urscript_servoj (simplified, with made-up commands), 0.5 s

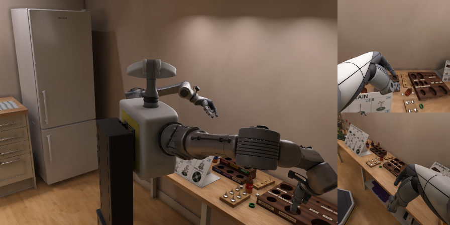R joints 53 114 -70 118 141 -42 -36, 432 -472 1131, -18 24 -95, 82 57 -1, 20, tips 16 26 122, 17 76 124, 7 47 80, -11 43 71. L joints 29 80 -14 113 -101 52 -106, 591 275 1243, 21 -68 -70, -94 -33 5, 13, tips 15 -30 134, 16 -71 136, 7 -47 80, -11 -43 71. Torso joints 855. Base. Camera -424 -1100 1782, 44 85 -30, 89 -45 3
right: servoj([0.9176, 1.9863, -1.2147, 2.0527, 2.4660, -0.7251, -0.6211])
right: rq_move(207)
right: set_thumb([0.016, 0.026, 0.122])
right: set_index([0.017, 0.076, 0.124])
right: set_middle([0.007, 0.047, 0.080])
right: set_ring([-0.011, 0.043, 0.071])
left: servoj([0.4996, 1.3919, -0.2432, 1.9744, -1.7690, 0.9078, -1.8564])
left: rq_move(224)
left: set_thumb([0.015, -0.030, 0.134])
left: set_index([0.016, -0.071, 0.136])
left: set_middle([0.007, -0.047, 0.080])
left: set_ring([-0.011, -0.043, 0.071])
set_torso([0.855])
set_base([0.000, 0.000, 0.0000])

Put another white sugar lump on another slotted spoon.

right: servoj([0.9180, 1.9874, -1.2129, 2.0579, 2.4611, -0.7228, -0.6147])
right: rq_move(206)
right: set_thumb([0.016, 0.025, 0.123])
left: servoj([0.4943, 1.3936, -0.2405, 1.9723, -1.7644, 0.9038, -1.8615])
left: rq_move(223)
left: set_index([0.016, -0.072, 0.136])
left: set_ring([-0.011, -0.044, 0.071])
set_base([0.005, -0.035, 0.0099])
